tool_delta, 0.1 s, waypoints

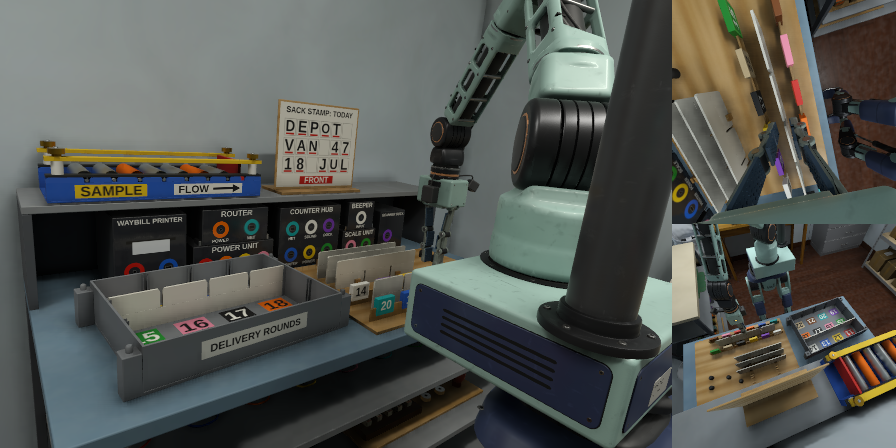R 252 278 960, 0 100 1, 60 0 -80, 22. Base. Camera 1171, 2 23 97, 100 -9 0

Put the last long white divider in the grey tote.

R500499518500500499500 B500501500
